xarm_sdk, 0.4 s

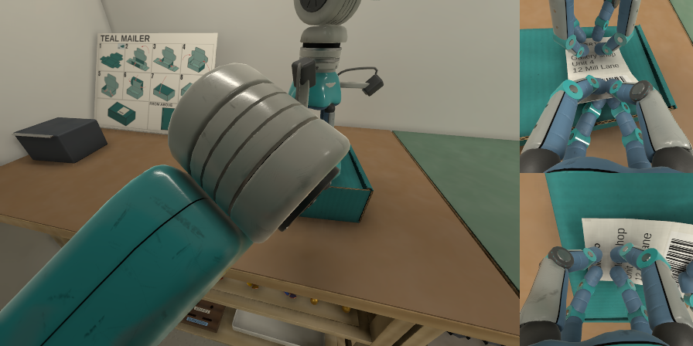R 517 8 89, 0 0 -100, -76 65 0, 16, tips 0 -15 123, 15 0 123, 0 15 123, -15 0 123. L 436 0 100, 85 -19 -49, 26 -66 71, 0, tips 0 7 123, 8 0 122, 0 -7 123, -6 0 123. Base. Head 13 34. Camera 162 19 258, 81 18 -56, 22 -98 0
right.set_servo_cartesian([516.7, 8.3, 89.2, -179.9, 0.2, -130.9])
right.set_gripper_position(109)
right.move_thumb(0.0, -14.9, 123.0)
right.move_index(14.7, 0.0, 123.3)
right.move_middle(0.0, 14.6, 123.0)
right.move_ring(-14.9, 0.0, 123.5)
left.set_servo_cartesian([435.8, 0.2, 100.0, 124.9, -30.7, 57.7])
left.set_gripper_position(1)
left.move_thumb(0.0, 7.0, 123.1)
left.move_index(7.6, 0.0, 122.4)
left.move_middle(0.0, -6.6, 123.1)
left.move_ring(-6.1, 0.0, 123.3)
base.move(0.0, 0.0, 0.0)
head.move(12.6, 34.3)

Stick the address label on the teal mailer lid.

right.set_servo_cartesian([516.1, 8.0, 76.9, -179.9, 0.2, -130.9])
right.set_gripper_position(111)
right.move_index(14.6, 0.0, 123.4)
right.move_middle(0.0, 15.1, 123.0)
right.move_ring(-14.8, 0.0, 123.5)
left.set_servo_cartesian([435.9, 0.2, 100.0, 124.9, -30.7, 57.7])
left.set_gripper_position(0)
left.move_thumb(0.0, 0.1, 119.6)
left.move_index(-0.4, 2.0, 117.7)
left.move_middle(0.0, 6.0, 115.9)
left.move_ring(9.8, 1.0, 113.1)
base.move(0.1, 0.0, 0.0)
